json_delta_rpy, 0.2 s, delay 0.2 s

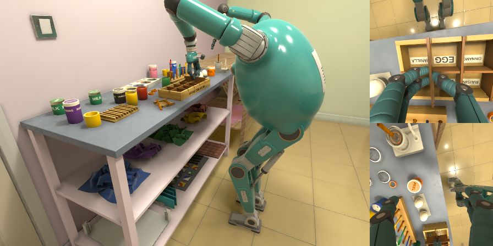R 371 -364 1042, 0 0 -100, -99 17 0, 126, tips 0 -75 146, 12 74 147, -12 74 147. L 416 -11 904, -7 -9 -99, 17 98 -10, 0, tips 0 8 145, 12 -10 145, -12 -7 146. Base. Camera -121 1109 1167, 44 -80 -41, -88 -47 -3

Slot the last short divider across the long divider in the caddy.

{"left": {"position": {"x": 0.1, "y": -0.5, "z": -3.3}}}
